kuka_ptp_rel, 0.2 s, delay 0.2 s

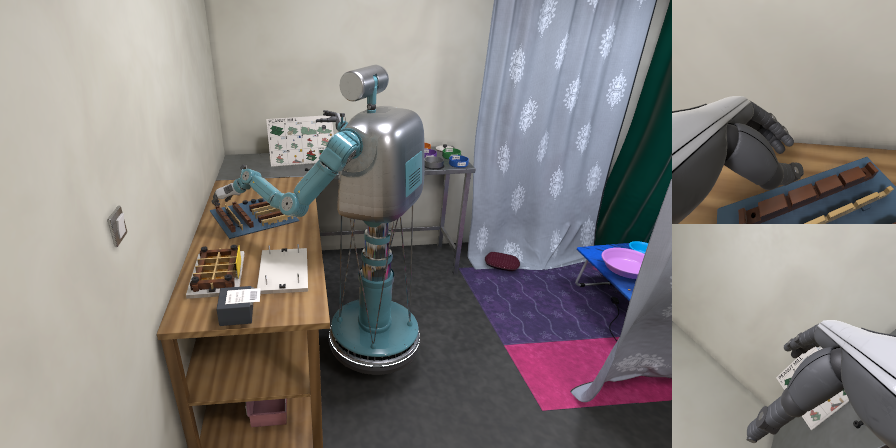R joints 6 13 1 138 -31 -51 119, 499 -326 403, 97 23 7, 22 -97 11, 96, tips 15 -12 123, 21 106 124, 4 106 125. L joints 34 22 -20 83 -3 -62 95, 651 306 139, 56 -31 -77, -49 -87 0, 25, tips 15 -27 124, 21 -66 125, 4 -67 125. Torso joints 369. Base. Camera -786 1673 1020, 46 -76 -47, -86 -51 -1

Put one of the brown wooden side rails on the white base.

R: PTP_REL {A1 0.05, A2 0.01, A3 0.01, A4 -0.10, A5 0.02, A6 0.03, A7 0.02}
L: PTP_REL {A1 0.22, A2 -0.69, A3 -0.27, A4 -1.62, A5 -0.71, A6 1.15, A7 0.35}
L: GRIP(25.2)
